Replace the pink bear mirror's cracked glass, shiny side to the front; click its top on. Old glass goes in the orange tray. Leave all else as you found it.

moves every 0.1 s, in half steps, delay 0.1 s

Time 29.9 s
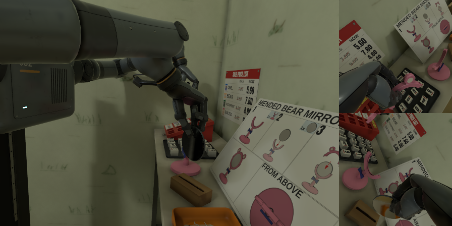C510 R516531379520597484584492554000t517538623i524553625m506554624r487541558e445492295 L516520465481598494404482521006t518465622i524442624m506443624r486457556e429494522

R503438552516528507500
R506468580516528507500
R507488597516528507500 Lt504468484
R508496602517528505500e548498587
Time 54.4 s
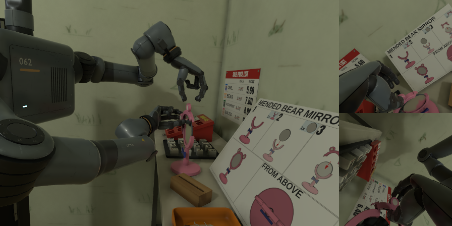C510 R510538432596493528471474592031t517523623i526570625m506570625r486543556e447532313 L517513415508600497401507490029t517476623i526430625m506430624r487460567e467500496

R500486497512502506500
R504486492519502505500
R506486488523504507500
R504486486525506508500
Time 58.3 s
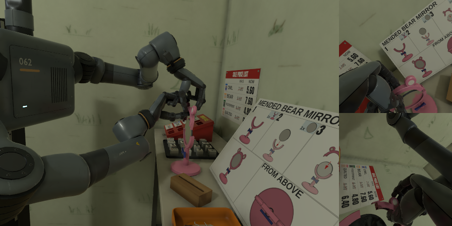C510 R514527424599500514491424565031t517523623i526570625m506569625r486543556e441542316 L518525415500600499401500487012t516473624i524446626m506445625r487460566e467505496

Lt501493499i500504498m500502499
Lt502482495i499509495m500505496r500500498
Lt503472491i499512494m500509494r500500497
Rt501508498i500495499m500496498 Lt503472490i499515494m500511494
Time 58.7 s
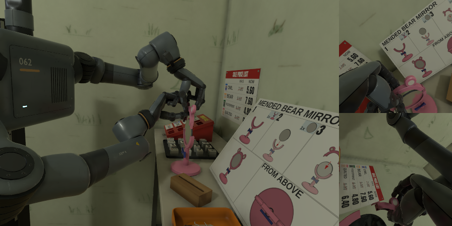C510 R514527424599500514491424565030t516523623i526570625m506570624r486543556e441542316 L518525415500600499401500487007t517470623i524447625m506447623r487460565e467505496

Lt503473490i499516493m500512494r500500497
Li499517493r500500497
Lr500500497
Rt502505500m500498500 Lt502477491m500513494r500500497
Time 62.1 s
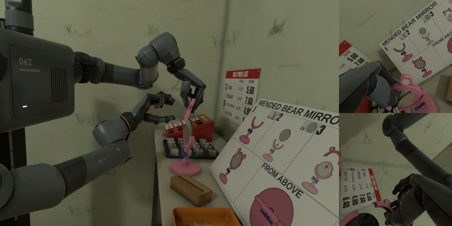C510 R499530418599500514491424565046t516516624i526579624m506578624r487540567e431546307 L518525415500600499401500487000t516461622i524452624m506455622r486457557e467505496

R488506492
R497504497
hold
hold
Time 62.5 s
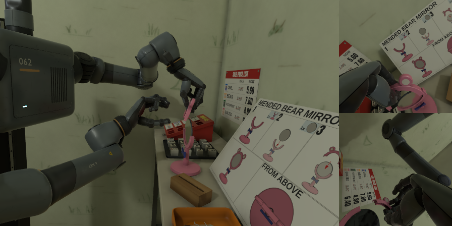C510 R497532416599500514490424565046t516516624i526579624m506578624r487540567e430546306 L518525415500600499401500487000t516461622i524452624m506455622r486457557e467505496

R499496496510504512500t500503499i500498500m500498500
R498494491519506523500i500499500m500499500e482524512 Lt505475489
R497492487521508526500t501506499i500498500m500498499r500500499e479524512
R498492481523508528500t500501500i500497500m500498500r500500501
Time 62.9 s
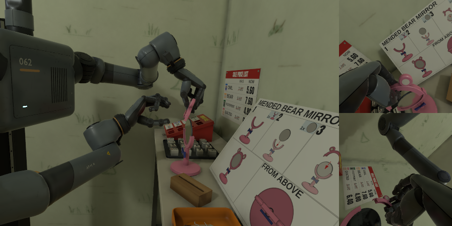C510 R497531414599510512501418558042t517519623i526577624m506576624r487540567e427550308 L518525415500600499401500487000t516461622i524452624m506455622r486457557e467505496

R499492473524508527500t500501500i500499500m500499500r500500499
R498492466524508527500t500499501i500499501r500500501
R498490463524508527500t500501500i500499500r500500499
R498490460523506525500t500506500i500497500m500498500r500500499
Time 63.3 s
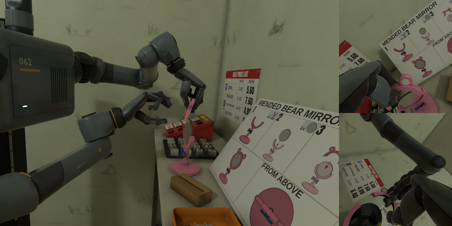C510 R496530408595529510523412541039t517520623i526576625m506575624r487540566e420554308 L518525415500600499401500487000t516461622i524452624m506455622r486457557e467505496

R500490459523506525500t500499500i500499500m500499500r500500501
R503490456524506527500t500498500r500500501e478506489
R503490456526506525500e480502488
R503490456525506524500
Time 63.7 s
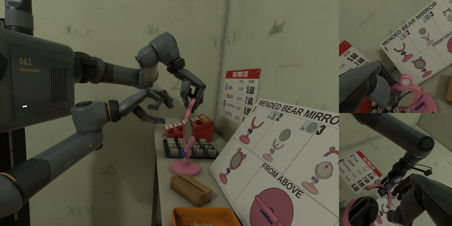C510 R496529399588545513542412523037t517520623i526574625m506574624r487540567e415556306 L518525415500600499401500487000t516461622i524452624m506455622r486457557e467505496

R506490459525504524500 Lt505474488i499513494
R510490461526504525500
R511492463526504525500
R511492466526504525500
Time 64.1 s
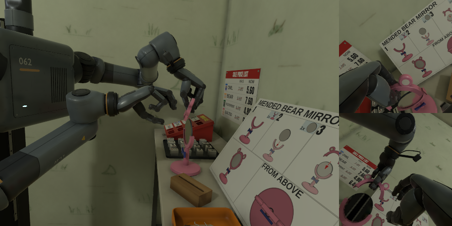C510 R498527390579558521559419505038t517520623i526574625m506574624r487540567e411556304 L518525415500600499401500487000t516461622i524451624m506455622r486457557e467505496

R513492469525502524500
R514492473526502523500e502498496
R517494476527502524500
R518492478527500524500
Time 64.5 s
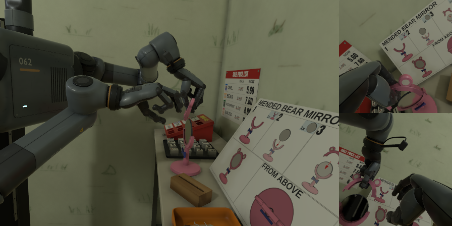C510 R500526384567566532572432489038t517520623i526574625m506574624r487540567e410556304 L518525415500600499401500487000t516461622i524451624m506455622r486457557e467505496

R519492479526500523500
R519492482526500523500
R520490484527498524500
R520490484527498524500
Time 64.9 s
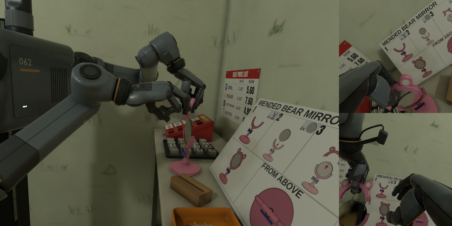C510 R504525380555569547583450477038t517520623i526574625m506574624r487540567e412556305 L518525415500600499401500487000t516461622i524451624m506455622r486457557e467505496

R520490486526498523500
R521490488526496523500
R521488491526496523500
R522486492526496523500
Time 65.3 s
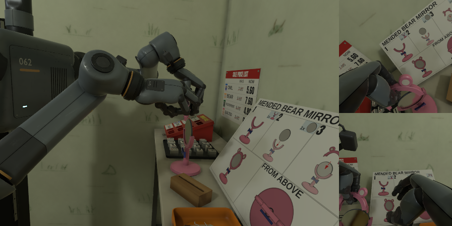C510 R508523378541566563591472471038t517520623i526574625m506574624r487540567e416556306 L518525415500600499401500487000t516461622i524451624m506455622r486457557e467505496

R521486494528494521500 Lt506473488i499512495
R520486496528494521500
R520486499528494521500e522492505
R518488503528492521500e521492506
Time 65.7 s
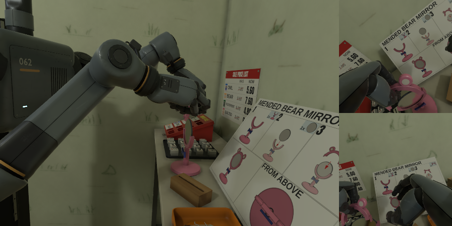C510 R513519378527557578596494471038t517520623i526574625m506574624r487540567e421554308 L518525415500600499401500487000t516461622i524451624m506455622r486457557e467505496

R516490507528490521500
R514492511528490521500
R514492517526490520500
R510496522526490520500
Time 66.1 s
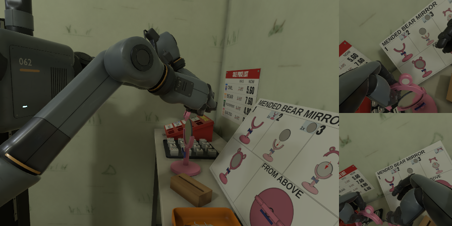C510 R516517380513542590597515479038t517520623i526574625m506574624r487540567e425554312 L518525415500600499401500487000t516461622i524451624m506455622r486457557e467505496

R508502529526488520500
R506504533525488518500
R505506537516494513500
R502506537
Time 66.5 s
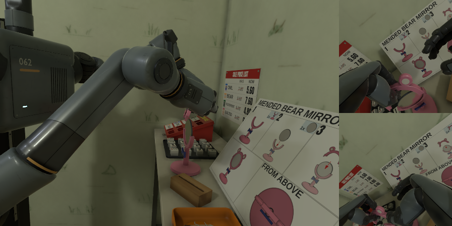C510 R517517387500525597595531492038t517520623i526574625m506574624r487540567e427555317 L518525415500600499401500487000t516461622i524451624m506455622r486457557e467505496

R499506534500500500500
R497506528
R497504515
hold
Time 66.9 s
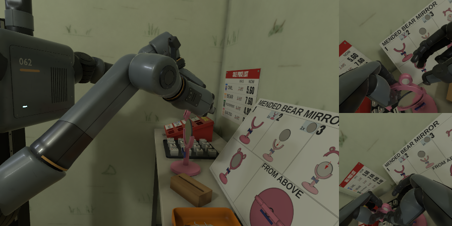C510 R517518394500524597594532492038t517520623i526574625m506574624r487540567e428555320 L518525415500600499401500487000t516461622i524451624m506455622r486457557e467505496

R500500500
hold
R501500502t500502501i500497500m500498501
R501508514t500504501i499495500m500496501
R504514527t500505500m500496500
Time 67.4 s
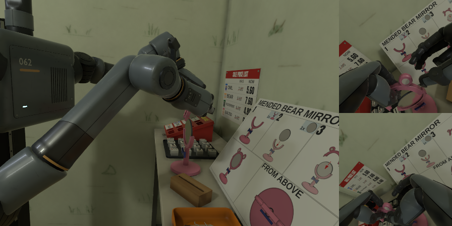C510 R517519395500524597594532492034t517521624i526572625m506572625r487540567e428556320 L518525415500600499401500487000t516461622i524451624m506455622r486457557e467505496

R504516530t501509498i500495499m500496498r500500499
R501512527t500503500i500497500m500497500r500500499
R499508527t500503500i500495500m500496500r500500501
R498506523t499502501r500500501 Lt506473487i499512495
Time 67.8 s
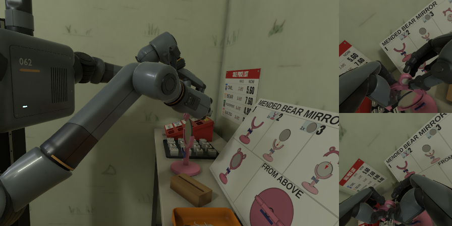C510 R518522402500524597594532492024t517527624i525567625m506568624r487540566e429556324 L518525415500600499401500487000t516461622i524451624m506455622r486457557e467505496

R499504514498500501500t500504500i500495500m500495500
Rt500504500i500495500m500496500
Rt500505500i500495500m500496500
Rt500505500i499495500m500495500
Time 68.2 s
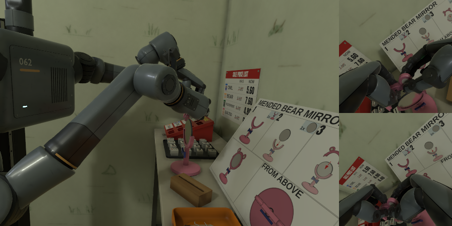C510 R518522404500525597594533492014t517531624i525561625m506562624r487540567e429556324 L518525415500600499401500487000t517461622i524451624m506455622r486457557e467505496

Rt500505500i499495500
Rt500505500i499494500m500495500
Rt500501500i500498500m500499500
Rt501513495i499493497m500495497r500500498
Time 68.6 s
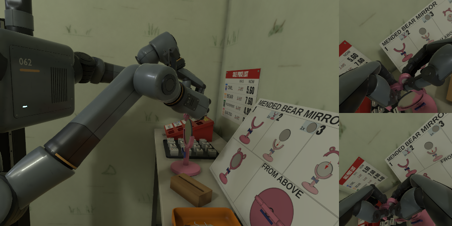C510 R518522404500525597594533492008t517534624i524557626m506559625r487540567e429556324 L518525415500600499401500487000t517461622i524451624m506455622r486457557e467505496

Rt503525489i499488494m500490494r500500497
Rt504532484i499484492m500486492r500500497
Rt504531486r500500497
Ri499483493m500486493r500500497
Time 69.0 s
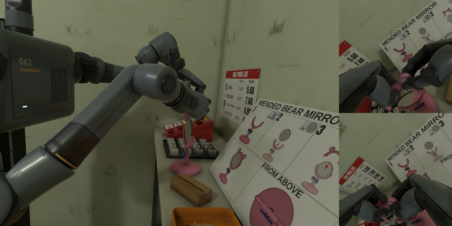C510 R518522404500525597594533492004t516537623i524557624m506558624r487540564e429556324 L518525415500600499401500487000t517461622i524451625m506455622r486457557e467505496

Rr500500497
Rt505530486r500500497
Lt504479491i499509497m500506497
Rr500501497 Lt501493498i500503499m500502499
Lt500501500i500499500m500499500
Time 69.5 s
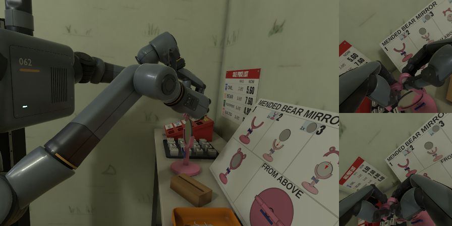C510 R518522404500525597594533492004t516537623i524557625m506558624r487541559e429556324 L518525415500600499401500487000t517461622i524450625m506455622r486457557e467505496

Lt500501500
Rr500501499 Lt500501499i500498500m500498499
Lt500501500i501494502m500497500
Lt500505500i501491501m500492501r500501501
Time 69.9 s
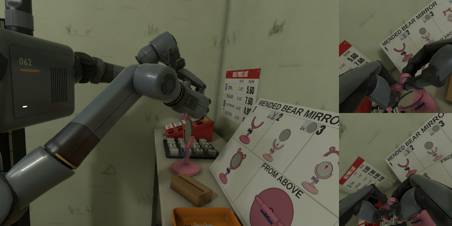C510 R517522404500525597594533492004t516537623i524557625m506558624r487542557e429556324 L518525415500600499401500487000t517464622i524449625m506453622r486457557e467505496

Lt500514501i502482499m500483502r500501505
Lt500517501i502481499m500480502r500503507
Lt500511501i501488498m500484501r500502507
Lt500504501i501493500r500501505
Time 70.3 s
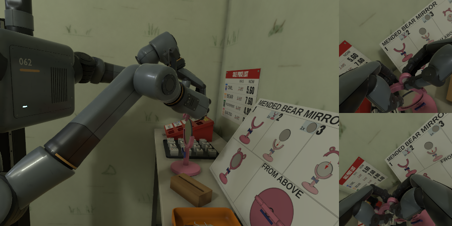C510 R518522404500525597594533492004t516537623i524557625m506558624r487542557e429556324 L518525415500600499401500487032t517479623i526431625m506432624r487460564e467505496

Lt500499501i500498500
Lt500497500
Lr500500501
Lm500500501
hold
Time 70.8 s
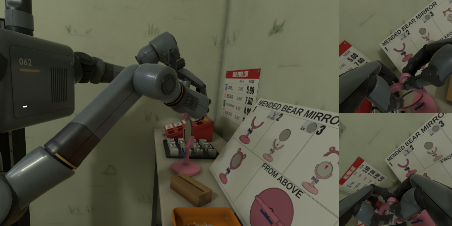C510 R518522404500525597594533492004t516537623i524557625m506558624r487542557e429556324 L518525415500600499401500487032t516478623i526429625m506429625r487460567e467505496

hold
R502502499503496495500 L500488500
R502506499506494488500 L500478500
R502512496506492482500 L499474498
R502514496508490478500 L499474498
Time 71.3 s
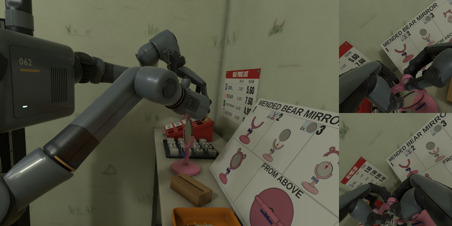C510 R518523404498523597596527496004t516537623i524557625m506558624r487542557e427558324 L518522416500600499401500487032t516477623i526429625m506429625r487460567e467504496

R502516496510486474500 L498474501e501476502
R502518496510486471500 L497476505e496470508
R502514496510488474500e492508496 L486484514e485472520
R503514497508492481500e489500496 L472494526e472480533
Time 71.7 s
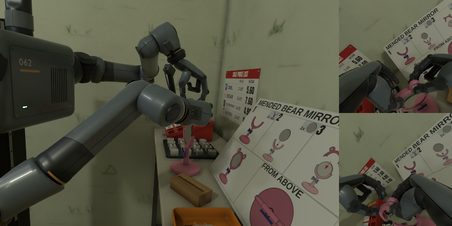C510 R518527403492517598600507507004t516537623i524557625m506558624r487542557e423560322 L518517416500600499401500487032t516477623i526429625m506429625r487460567e466499497

R502514499504494486500 L464500535
R500518500 L461502537
R500512500 L465504533
L475504526
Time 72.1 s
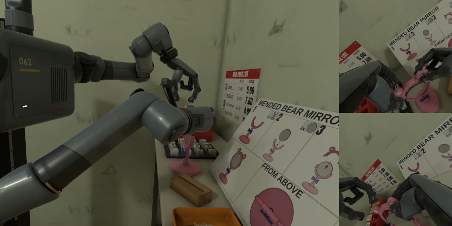C510 R518530403490515598599499511004t516537623i524557625m506558624r487542557e422560322 L510517424500600498401500487032t516477623i526429625m506429625r487460567e458496506

L486502514
hold
hold
hold
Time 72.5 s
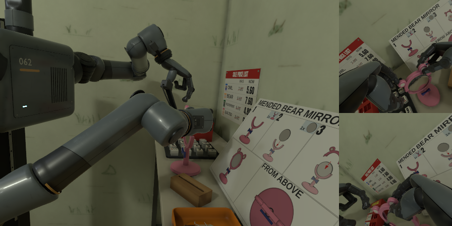C510 R518530403490515598599499511004t516537623i524557625m506558624r487542557e422560322 L507517426500600499401500487032t516477623i526429625m506429625r487460567e456495508

R503504500503500500500t506530486r500501499
R504510502504500502500
hold
hold
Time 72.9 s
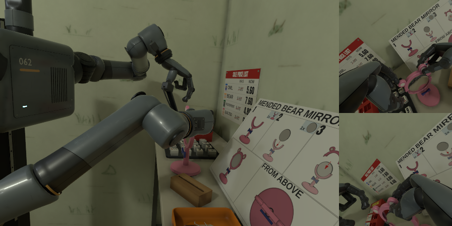C510 R519531403490514599599500511004t517537623i524557625m506558624r486543556e422560322 L507517426500600499401500487032t516477623i526429625m506429625r487460567e456495508

hold
R500500500502498499500
R498502501
R500506500502498499500
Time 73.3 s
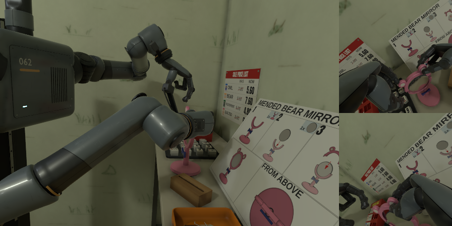C510 R519531403489513599599499511004t517537623i524557625m506558624r486543556e422560322 L507517426500600499401500487032t516477623i526429625m506429625r487460567e456495508

R500510500
R499510498
R499510498
R500510500
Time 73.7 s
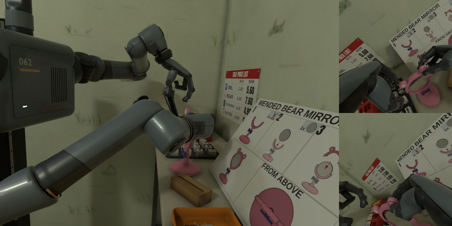C510 R519533403488512599599499512004t517537623i524557625m506558624r486543556e421561322 L507517426500600499401500487032t516477623i526429625m506429625r487460567e456495508

R500510500
hold
hold
hold
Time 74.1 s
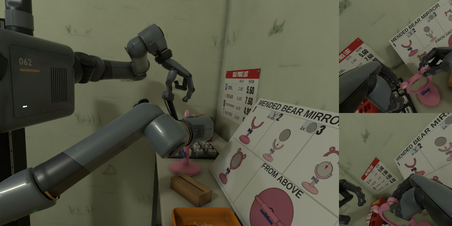C510 R519535403488512599599499512004t517537623i524557625m506558624r486543556e421561322 L507517426500600499401500487032t516477623i526429625m506429625r487460567e456495508

Rt503516494i499491496m500493497 Lt500495500i499506500m500506500
Rt501500500i500499500m500499500
Rt500499500i500501500m500501500 Li499506499m500506499
Rt500499500i500502500m500502500 Lt500496500i499506499m500506499
Rt500499500i500502500m500502500 Li500505500m500505500
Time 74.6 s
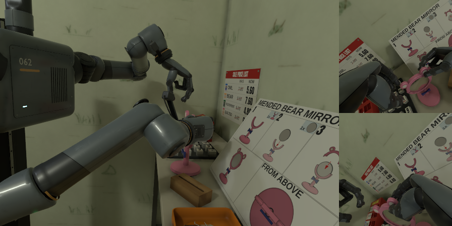C510 R519535403488512599599499512008t517534624i525558625m506559624r486543556e421561322 L507517426500600499401500487021t517473623i525435624m506436625r487460567e456495508

Rt500498500i500503500m500503500 Lt500496500m500504500
R500500500t500492500i501508500m500508500r500499504 Lt500496500i500504500m500505500
Rt500490500i501510500m500510500r500497506 Lt500496500i500505500m500505500
Rm500507501r500497507 Lt500496500i500505500m500505500
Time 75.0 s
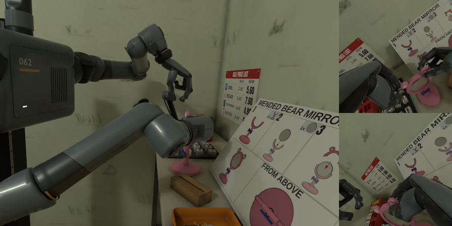C510 R519535403488512599599499512019t517529624i525564625m506565624r487542558e421561322 L507517426500600499401500487011t517468624i525441625m506442625r487460567e456495508

Rt500496500r500499505 Lt500496500i500505500m500505500
Rr500500504 Lt500495500i500505500m500505500
Lt500495500i500504500m500503500
Rr500500502 L505502493t500495500
